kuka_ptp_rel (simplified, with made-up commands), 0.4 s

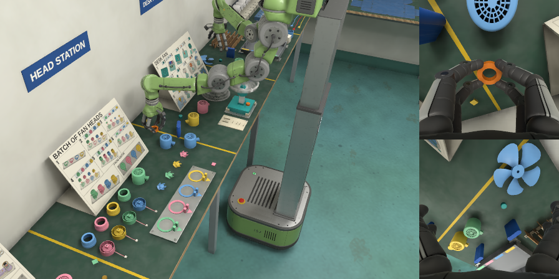R joints 27 31 10 66 128 137 147, 554 -435 144, 0 0 -100, 70 -71 0, 126, tips 18 -97 130, 18 97 132, -18 97 132, -18 -97 132. L joints 18 16 38 35 147 106 13, 564 353 51, 0 0 -100, 43 90 0, 16, tips 20 16 145, 18 -16 145, -18 -17 145, -18 18 145. Torso joints 780. Base. Camera -223 1602 1197, 28 -71 -64, -92 -39 3

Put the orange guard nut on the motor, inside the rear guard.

R: PTP_REL {A1 -0.07, A2 0.12, A3 -0.08, A4 -0.12, A5 0.03, A6 -0.10, A7 0.13}
L: PTP_REL {A1 -7.14, A2 -15.26, A3 12.80, A4 12.70, A5 -7.99, A6 14.83, A7 18.02}
L: GRIP(1.2)
